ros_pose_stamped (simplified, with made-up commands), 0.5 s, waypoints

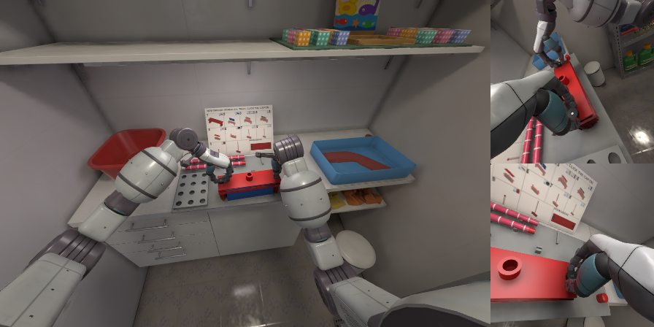R 645 -234 994, -1 0 -100, 94 -34 -1, 19, tips 22 38 153, 31 78 155, 5 76 154. L 635 28 994, 0 1 -100, -7 100 1, 20, tips 21 -34 153, 30 -76 155, 6 -72 154. Base. Head -8 42. Camera 117 -12 1551, 73 -10 -67, -14 -99 0
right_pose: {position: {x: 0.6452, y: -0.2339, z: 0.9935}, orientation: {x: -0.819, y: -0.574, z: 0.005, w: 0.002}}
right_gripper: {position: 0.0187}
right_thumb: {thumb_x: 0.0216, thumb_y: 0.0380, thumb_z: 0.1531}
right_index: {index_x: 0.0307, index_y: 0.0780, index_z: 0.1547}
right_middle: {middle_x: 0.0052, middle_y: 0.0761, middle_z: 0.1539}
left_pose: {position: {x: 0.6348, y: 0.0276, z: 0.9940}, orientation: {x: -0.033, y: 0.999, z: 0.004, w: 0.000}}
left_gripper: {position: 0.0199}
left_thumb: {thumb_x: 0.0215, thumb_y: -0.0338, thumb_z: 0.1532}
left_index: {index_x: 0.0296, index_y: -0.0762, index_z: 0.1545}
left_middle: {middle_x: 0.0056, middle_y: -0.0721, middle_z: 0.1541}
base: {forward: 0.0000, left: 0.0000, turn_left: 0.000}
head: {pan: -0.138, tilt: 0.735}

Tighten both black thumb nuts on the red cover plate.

right_pose: {position: {x: 0.6448, y: -0.2326, z: 0.9947}, orientation: {x: -0.819, y: -0.573, z: 0.005, w: 0.001}}
right_gripper: {position: 0.0220}
right_thumb: {thumb_x: 0.0217, thumb_y: 0.0368, thumb_z: 0.1532}
right_index: {index_x: 0.0307, index_y: 0.0804, index_z: 0.1551}
right_middle: {middle_x: 0.0051, middle_y: 0.0772, middle_z: 0.1539}
left_pose: {position: {x: 0.6340, y: 0.0287, z: 0.9950}, orientation: {x: -0.032, y: 0.999, z: 0.005, w: 0.000}}
left_gripper: {position: 0.0237}
left_thumb: {thumb_x: 0.0215, thumb_y: -0.0312, thumb_z: 0.1536}
left_index: {index_x: 0.0297, index_y: -0.0783, index_z: 0.1549}
left_middle: {middle_x: 0.0056, middle_y: -0.0731, middle_z: 0.1542}
base: {forward: 0.0001, left: -0.0001, turn_left: 0.000}
